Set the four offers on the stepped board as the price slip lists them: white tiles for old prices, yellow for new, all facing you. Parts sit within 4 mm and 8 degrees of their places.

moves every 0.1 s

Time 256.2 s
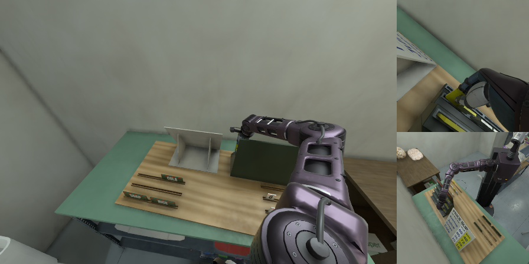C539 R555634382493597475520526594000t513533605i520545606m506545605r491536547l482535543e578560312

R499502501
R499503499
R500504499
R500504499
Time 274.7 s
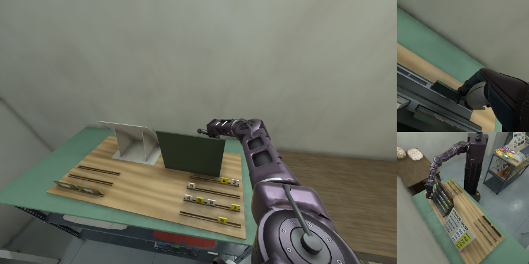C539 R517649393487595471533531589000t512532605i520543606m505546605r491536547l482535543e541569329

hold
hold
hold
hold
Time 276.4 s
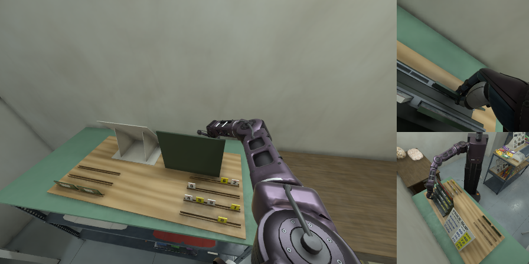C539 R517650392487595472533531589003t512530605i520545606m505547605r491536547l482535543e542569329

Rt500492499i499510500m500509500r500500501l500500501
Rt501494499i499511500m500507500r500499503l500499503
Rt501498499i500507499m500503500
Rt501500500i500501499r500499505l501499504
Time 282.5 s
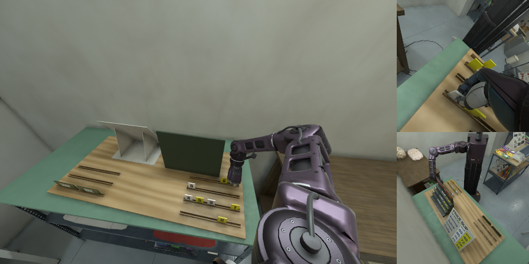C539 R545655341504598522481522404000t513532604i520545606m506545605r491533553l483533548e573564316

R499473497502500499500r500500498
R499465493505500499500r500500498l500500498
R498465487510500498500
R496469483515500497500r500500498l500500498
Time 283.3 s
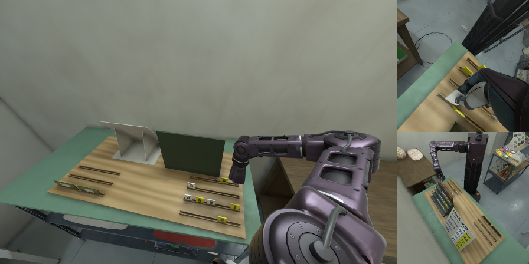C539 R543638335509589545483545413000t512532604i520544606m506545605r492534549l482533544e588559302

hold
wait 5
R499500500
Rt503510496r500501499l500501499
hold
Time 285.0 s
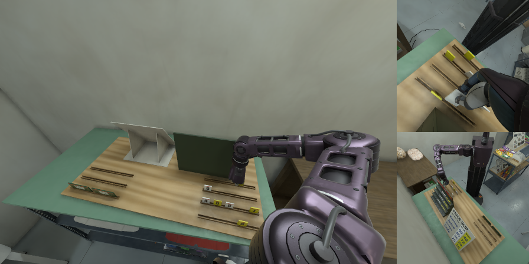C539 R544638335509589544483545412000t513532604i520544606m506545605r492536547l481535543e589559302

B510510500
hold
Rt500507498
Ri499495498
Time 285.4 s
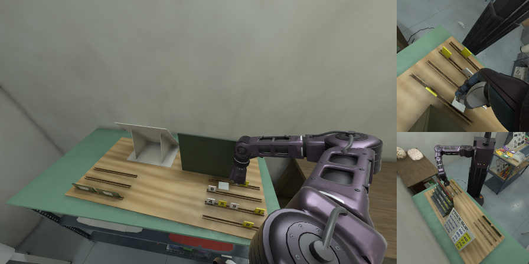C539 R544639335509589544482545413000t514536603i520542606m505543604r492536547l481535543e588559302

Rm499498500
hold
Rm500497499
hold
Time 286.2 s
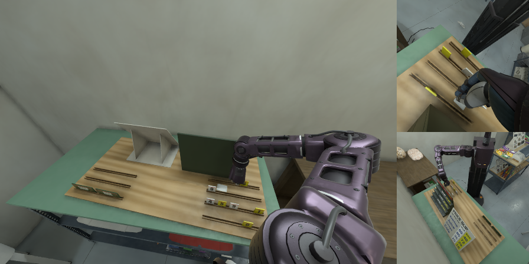C539 R543639335509589544482545413000t513537603i520542605m505542604r492536547l481535543e588559302

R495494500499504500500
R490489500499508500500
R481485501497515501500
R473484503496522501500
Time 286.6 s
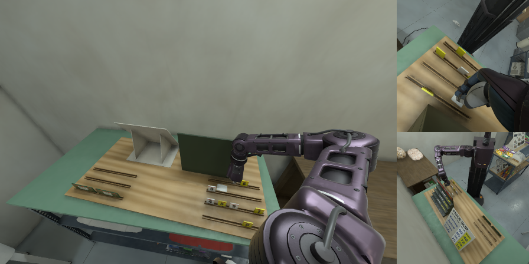C539 R540635335512590542473543414000t513537603i520542605m505542604r492536547l481535543e586559303

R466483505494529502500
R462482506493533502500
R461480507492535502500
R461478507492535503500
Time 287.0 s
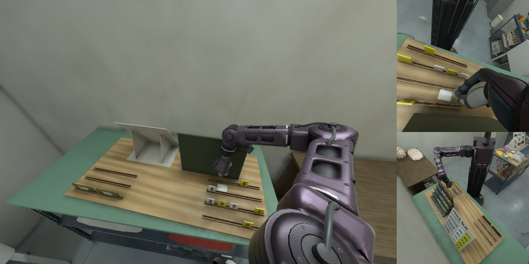C539 R527628337525594525439535429000t513537603i520542605m505542604r492536547l481535543e580558310

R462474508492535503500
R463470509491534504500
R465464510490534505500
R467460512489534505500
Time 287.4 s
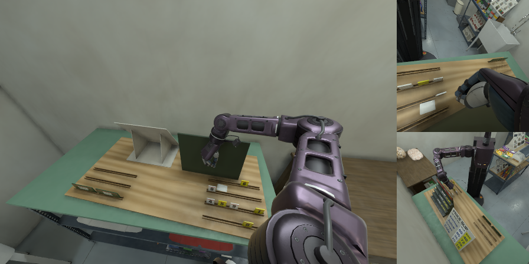C539 R513617340526597501411525461000t513537603i520542605m505542604r492536547l481535543e574557315

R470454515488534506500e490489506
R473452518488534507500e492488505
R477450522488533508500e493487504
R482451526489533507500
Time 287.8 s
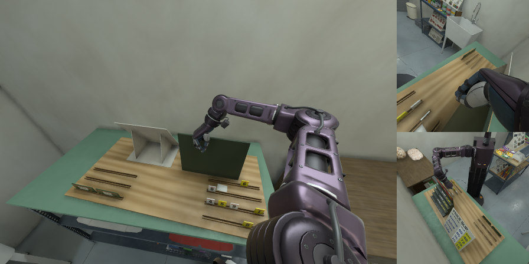C539 R501599347512596476401513502000t513537603i520542605m505542604r492536547l481535543e571552318

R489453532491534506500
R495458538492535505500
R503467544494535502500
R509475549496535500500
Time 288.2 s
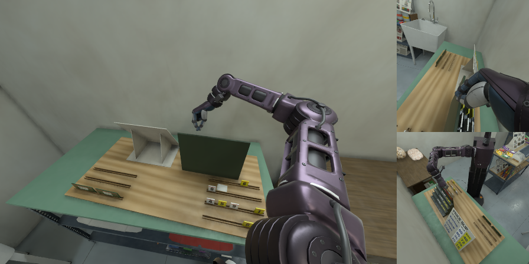C539 R498582361491593463412509546000t513537603i520542605m505542604r492536547l481535543e568548319

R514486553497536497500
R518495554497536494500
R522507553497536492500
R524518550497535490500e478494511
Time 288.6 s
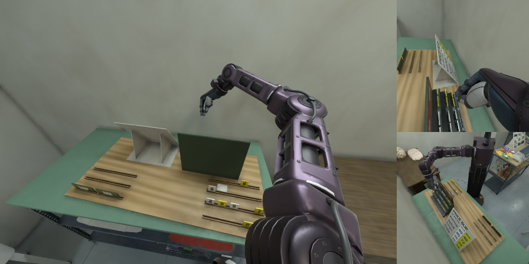C539 R505579382479591466444518581000t513537603i520542605m505542604r492536547l481535543e562546322

R525532544497534488500
R524544536497532487500
R521556523497529486500
R517562512498525486500
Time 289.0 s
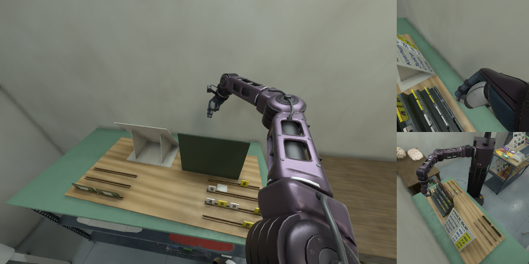C539 R514594397479593469486528595000t513537603i520542605m505542604r492536547l481535543e554547326

R513566502498521487500
R510567494498518488500e490516504
R507567489498515489500
R505564487498513490500
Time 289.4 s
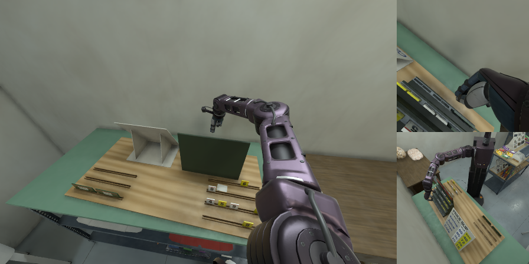C539 R518620397486595471516531594000t513537603i520542605m505542604r492536547l481535543e549554328

R504560487498510491500
R503552489499507493500
R502539491500505495500
R501527494500503497500
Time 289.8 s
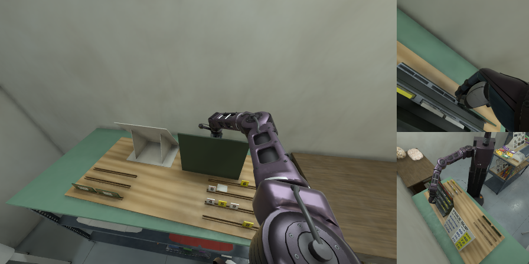C539 R520641393492595470529531590000t513537603i520542605m505542604r492536547l481535543e544563329

R500514496
hold
hold
hold
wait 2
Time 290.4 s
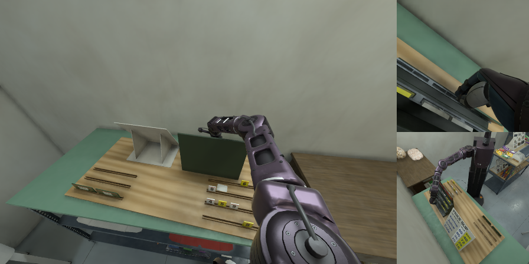C539 R520645392493595470530531590000t513537603i520542605m505542604r492536547l481535543e542565329

R500498498
hold
hold
hold
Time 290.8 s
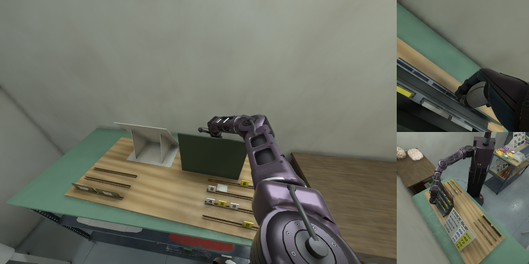C539 R520645392493595470530531590000t513537603i520542605m505542604r492536547l481535543e543565329

R500490499t500505498i499496498m500499499
R499478500501498500500t500499500i500502500m500504500r500500502l500500501
R499463501501496499500t500491501i500509501m500510501r500499503l501499503e510477499
R499452501502494499500t500488501i501511500m500511501r500499505l501498504
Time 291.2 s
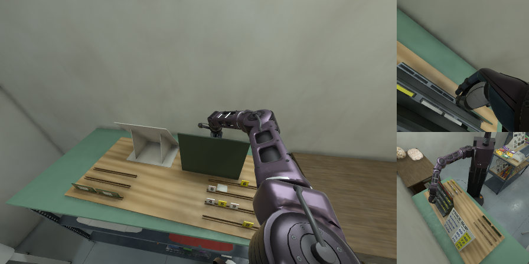C539 R520635393495595471527530591004t513532604i520547606m505549605r492535550l482535545e545560329

R499441500503491498500i500510500l501498505
R498434497504487498500l500499504
R497431492504484499500i499502500r500500502l500499502
R496432485505481500500l500500501
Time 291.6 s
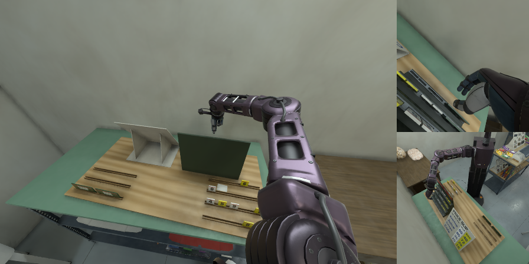C539 R519610392501597476511524597017t513524604i520555606m506554605r492534553l482533549e554549326

R495437473506476501500r500500502l500500501
R494444461506471502500
R493458449505467503500
R491471442504464504500r500499501
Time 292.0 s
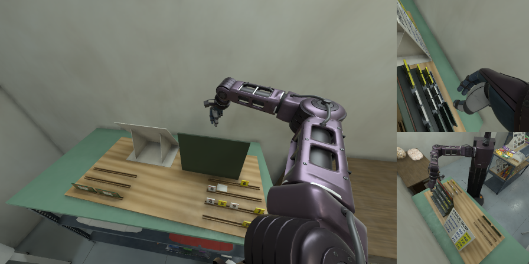C539 R518591380506599485478516596018t513524604i520555605m506554605r492535555l482533550e570546317

R491485438502463504500
R491495438500463504500
R492506441498462503500
R493514444497462502500
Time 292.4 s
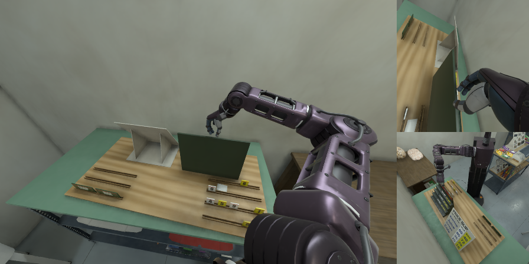C539 R514589354508599491429512569018t513524604i520555605m506554605r492534556l482533550e583553308

R494521450496462500500
R496527455496463499500
R497532461497463497500
R498536466498463495500
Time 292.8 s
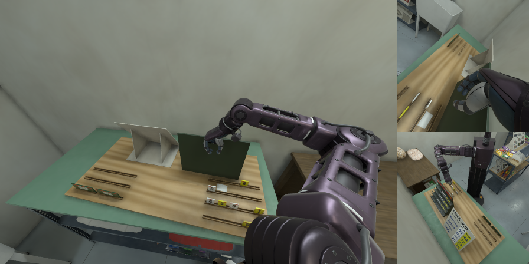C539 R513599338515599494405516526018t513524604i520555605m506554605r492534556l482533550e587557303

R498539472498463494500
R499539478499463494500
R499539483501463495500
R500539487502463495500
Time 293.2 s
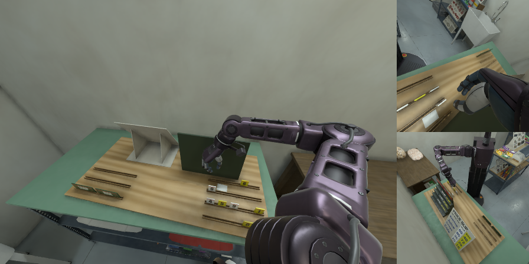C539 R514615330523597504405523478018t513524604i520555605m506554605r492534556l482533550e584557306

R501539491502463496500
R501537494502463497500
R501535498502463498500
R500534500503463499500
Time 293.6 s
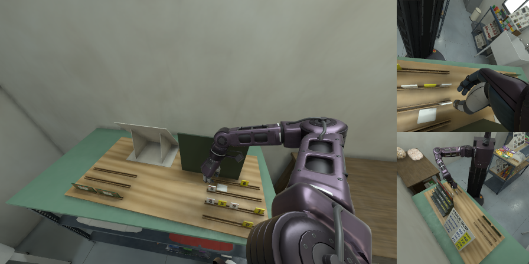C539 R514629329521596518429528436018t513524604i520555605m506554605r492534556l482533550e577557313

R500534503503463499500
R501533504502464499500
R501531506501466499500
R500529506501471500500
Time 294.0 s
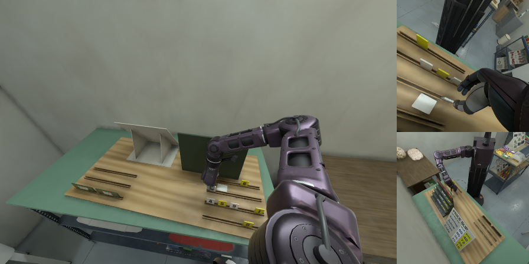C539 R515641331513595527461530413018t513524604i520555605m506554605r492534556l482533550e568559320

R500525505501479500500
R500521502501486500500
R500512500
hold
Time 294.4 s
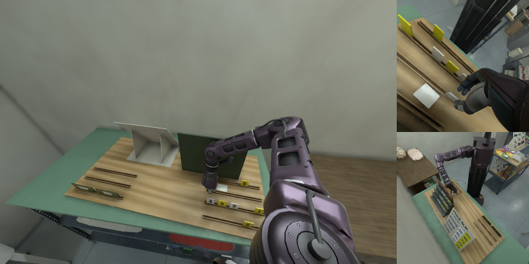C539 R515649332506595530481531407018t513524604i520555605m506554605r492534556l482533550e563562322

hold
R499499499500500500500
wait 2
R500507500
R500515501e493504503
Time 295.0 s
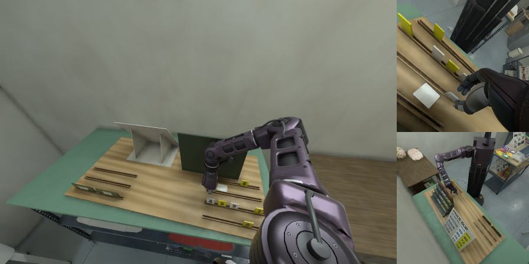C539 R515651333506595530482531407018t513524604i520555605m506554605r492534556l482533550e562562323

R499519500e491504504
R499517499
R499511499
hold
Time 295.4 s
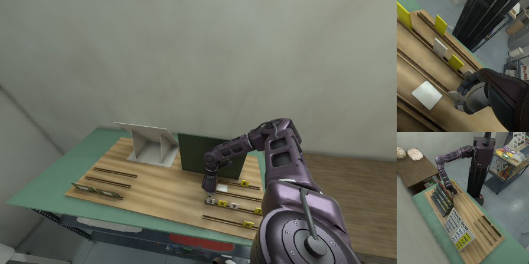C539 R514657333506595530481531407018t513524604i520555605m506554605r492534556l482533550e559565324

hold
Rt499504500i500494500m500496500
hold
Rt500504500i500494500m500495500
Rt500504500i500494500m500495500
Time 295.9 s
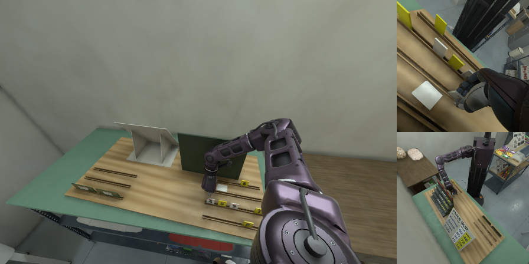C539 R514657333506595530481531407009t512528604i520549606m506550605r492534556l482533550e559565324

Rt500504500i500494500m500495500
Rt500504500i500494499m500495500
Rt500499500i500498499m500495500
Rt500504499i499497499m500499500
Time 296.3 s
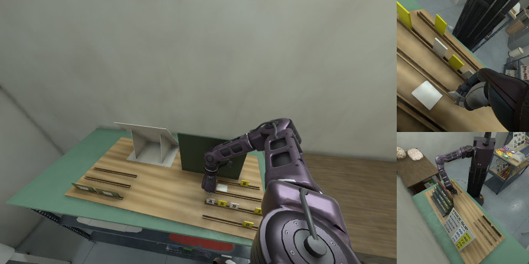C539 R514657333506595530481531407003t513529605i521544606m506545606r492534556l482533550e559565324

Rt501509497i499495498m499499498r500500498l500500499
Rt501512496i498494498m499498498l501500498
R500498499r500500497
R499492499i498494498m500496498l501500498
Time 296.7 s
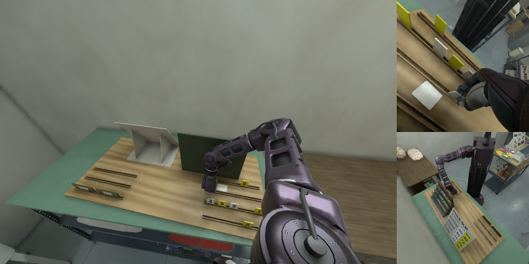C539 R514657333506595530481531407001t513531604i520544606m505545605r492534553l483533548e559565324

R499484499i499493498r500500498l500500498
R499475497r500500498l500500498
R499469495r500500498l500500498
R499471495
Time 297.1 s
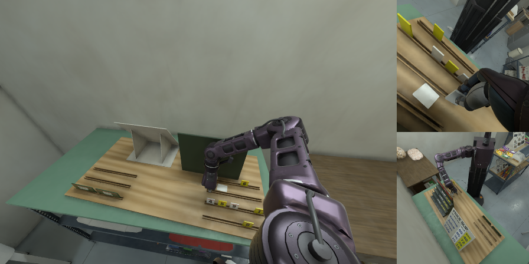C539 R514648332506595530481531407000t512532604i521543606m505545605r492533551l482533546e563561322

R499478496r500500498l500500498
R499488497
hold
R499499499r499501499l500501499
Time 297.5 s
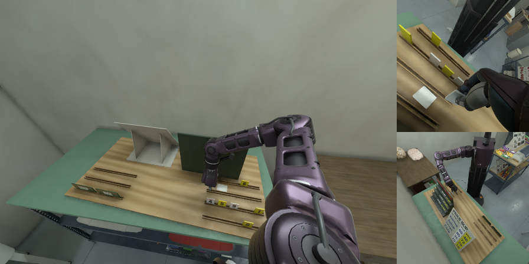C539 R514643331506595530481531407000t512532604i521543606m505545605r492533549l482533544e565560321

hold
hold
Rr500501499l500501499
hold
R499500499
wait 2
R497492500500504499500
R493484500500509498500t502509497r500501499
